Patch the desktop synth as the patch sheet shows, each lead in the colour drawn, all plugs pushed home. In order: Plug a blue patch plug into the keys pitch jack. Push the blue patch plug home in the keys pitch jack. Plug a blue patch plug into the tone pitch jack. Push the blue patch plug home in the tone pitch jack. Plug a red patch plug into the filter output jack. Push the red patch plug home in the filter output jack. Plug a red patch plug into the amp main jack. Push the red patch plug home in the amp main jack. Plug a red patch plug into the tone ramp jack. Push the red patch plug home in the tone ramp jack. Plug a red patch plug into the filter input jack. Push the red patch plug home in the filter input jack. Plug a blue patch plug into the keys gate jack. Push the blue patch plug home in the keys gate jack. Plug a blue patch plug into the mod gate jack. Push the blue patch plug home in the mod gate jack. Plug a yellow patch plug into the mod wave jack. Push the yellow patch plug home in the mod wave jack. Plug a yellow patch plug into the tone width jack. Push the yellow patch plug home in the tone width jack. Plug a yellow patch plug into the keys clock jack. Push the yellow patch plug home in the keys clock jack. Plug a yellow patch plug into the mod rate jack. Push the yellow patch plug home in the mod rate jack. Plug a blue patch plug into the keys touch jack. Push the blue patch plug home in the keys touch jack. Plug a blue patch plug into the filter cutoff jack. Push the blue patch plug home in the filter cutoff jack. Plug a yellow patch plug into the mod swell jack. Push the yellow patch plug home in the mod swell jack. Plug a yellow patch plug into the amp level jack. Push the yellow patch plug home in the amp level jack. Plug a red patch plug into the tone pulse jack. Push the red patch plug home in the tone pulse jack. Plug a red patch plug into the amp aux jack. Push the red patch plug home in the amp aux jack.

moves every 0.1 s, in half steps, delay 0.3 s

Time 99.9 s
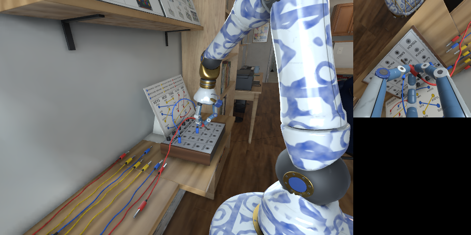C523 R526572416480598505404479517013t500487645i514506645m487507646e551476340

R537504567511500553500
R538506572509500547500
R537516567509498534500
R533526561507498522500
R522534544
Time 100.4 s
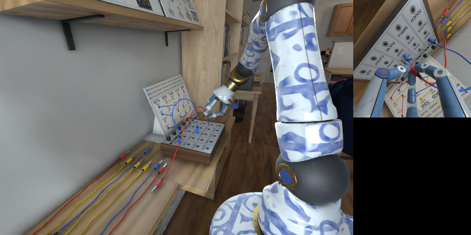C523 R536572437435575511426434513013t500486645i514506645m487507646e559483359

R511540527501500504500
R503534510
R501522502
R499512498
hold
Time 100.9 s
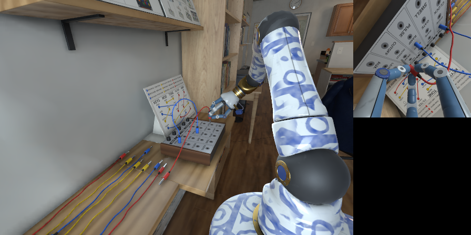C523 R541581446430570512431429512013t500486645i514506645m487507646e564493372

hold
hold
hold
R500510500496500508500
R500520500493500513500
R500522500493500513500
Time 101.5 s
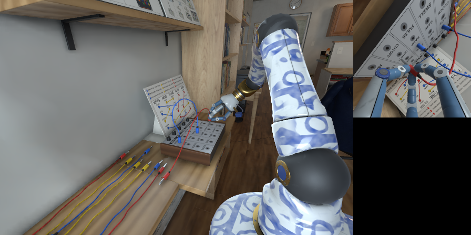C523 R540582446430570512431429512013t500486645i514506645m487507646e564493372

R499522498496500508500
R502522499498500504500
R501520502
R500516500
R500512500
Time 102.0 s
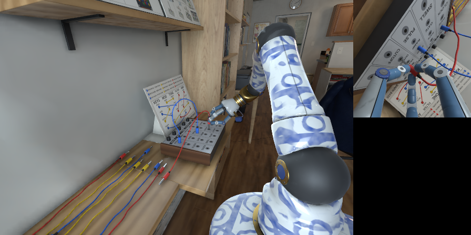C523 R540587445424564509437424515013t500486645i514506645m487507646e567498378

hold
R500504500
hold
hold
hold
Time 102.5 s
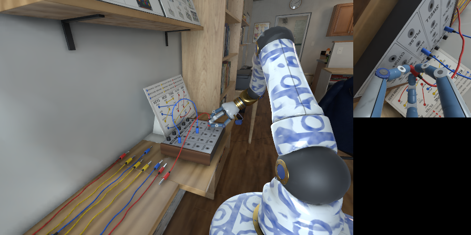C523 R540590445424564509438423515013t500486645i514507645m487507646e567500379

Rt500499500m502499499
Rt500497500i500501500m500501500
Rt500495501i502502501m497502501
Rt500495501i503503501m496503501
Ri503503501m496502501
Ri502501500
R497498500499500493500
